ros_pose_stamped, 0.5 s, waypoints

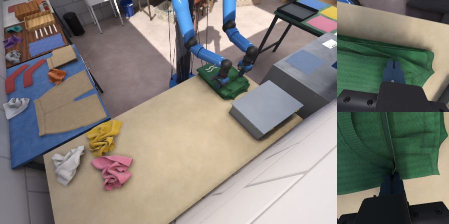R 544 -135 862, 0 0 -100, 100 1 0, 6. L 545 98 862, 0 0 -100, 100 1 0, 2. Base. Camera 1033 -829 1792, -47 23 -85, 52 85 -6
right_pose: {position: {x: 0.5445, y: -0.1346, z: 0.8616}, orientation: {x: -0.704, y: -0.711, z: 0.000, w: 0.002}}
right_gripper: {position: 0.0061}
left_pose: {position: {x: 0.5452, y: 0.0976, z: 0.8618}, orientation: {x: 0.704, y: 0.710, z: -0.001, w: 0.001}}
left_gripper: {position: 0.0024}
base: {forward: 0.0000, left: 0.0000, turn_left: 0.000}

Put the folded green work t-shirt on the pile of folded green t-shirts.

right_pose: {position: {x: 0.5444, y: -0.1339, z: 0.8693}, orientation: {x: -0.704, y: -0.710, z: 0.002, w: 0.001}}
right_gripper: {position: 0.0074}
left_pose: {position: {x: 0.5449, y: 0.0976, z: 0.8693}, orientation: {x: 0.704, y: 0.710, z: 0.000, w: 0.001}}
left_gripper: {position: 0.0027}
base: {forward: 0.0002, left: 0.0000, turn_left: 0.000}
